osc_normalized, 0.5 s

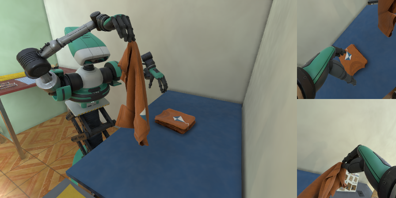R 595 -38 554, 69 0 -72, 72 0 69, 0, tips 16 38 125, 22 51 126, 4 48 126, -12 47 122, -27 49 109. L 463 272 229, 0 0 -100, -100 0 0, 96, tips 15 12 123, 21 -106 124, 4 -106 125, -12 -107 122, -28 -104 102. Base. Camera 1094 -450 585, -64 65 -41, 71 70 1

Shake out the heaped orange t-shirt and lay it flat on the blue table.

[0.005, -0.001, 0.045, -0.002, -0.017, 0.009, 1.00, 0.000, 0.000, 0.000, 0.000, 0.000, 0.000, 0.000, 0.000, 0.000, 0.000, 0.000, 0.000, 0.000, 0.000, 0.000, 0.000, 0.000, 0.000, 0.000, 0.000, 0.000, -1.00, 0.000, 0.000, 0.000, 0.000, 0.000, 0.000, 0.000, 0.000, 0.000, 0.000, 0.000, 0.000, 0.000, 0.000, 0.000, 0.000, 0.000, 0.000]
